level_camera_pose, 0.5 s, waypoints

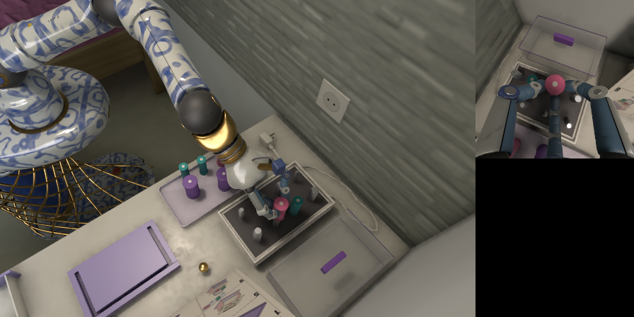R 76 598 254, 57 75 -34, -78 34 -53, 25, tips 0 -22 146, 19 12 146, -14 8 144. Base. Camera 749, 0 85 52, 100 0 0
R519649314557575466422534447025t500500500i500500500m500500500 B500500500

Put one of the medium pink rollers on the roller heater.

R519656314557575466422534447025t500502499i500496500m497502502
